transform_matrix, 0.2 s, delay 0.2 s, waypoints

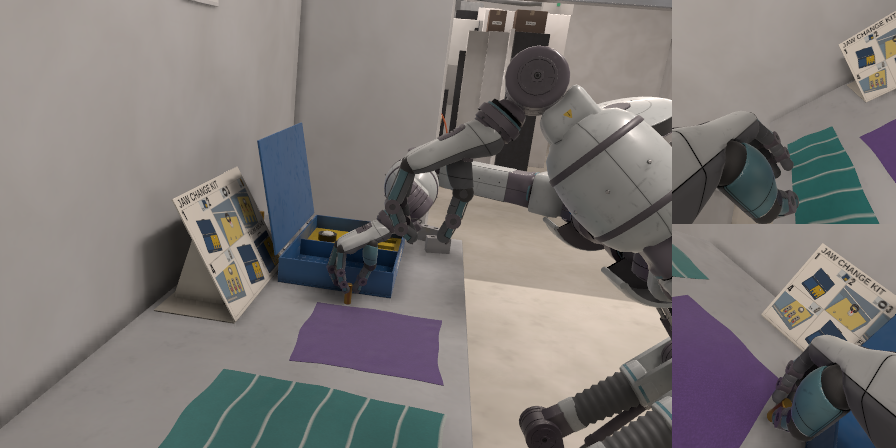R 719 -6 51, 6 0 -100, 99 8 6, 8, tips 22 43 153, 33 68 154, 9 73 155. L 643 526 357, 0 0 -100, -100 0 0, 29, tips 22 -33 154, 34 -82 155, 9 -82 155. Base. Camera 795 1386 598, -2 -96 -27, -100 0 8
right matrix: -0.081 0.995 0.063 0.719 0.997 0.081 0.002 -0.006 -0.003 0.063 -0.998 0.051; gripper: 0.008; thumb: 0.022 0.043 0.153; index: 0.033 0.068 0.154; middle: 0.009 0.073 0.155
left matrix: 0.000 -1.000 0.000 0.643 -1.000 0.000 0.000 0.526 0.000 0.000 -1.000 0.357; gripper: 0.029; thumb: 0.022 -0.033 0.154; index: 0.034 -0.082 0.155; middle: 0.009 -0.082 0.155
base: 0.000 0.000 0.000

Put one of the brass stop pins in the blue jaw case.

right matrix: -0.091 0.994 0.066 0.719 0.996 0.091 -0.001 -0.006 -0.007 0.066 -0.998 0.071; gripper: 0.000; thumb: 0.023 0.055 0.150; index: 0.033 0.065 0.153; middle: 0.008 0.067 0.152
left matrix: 0.000 -1.000 0.000 0.642 -1.000 0.000 0.000 0.526 0.000 0.000 -1.000 0.357; thumb: 0.022 -0.033 0.153
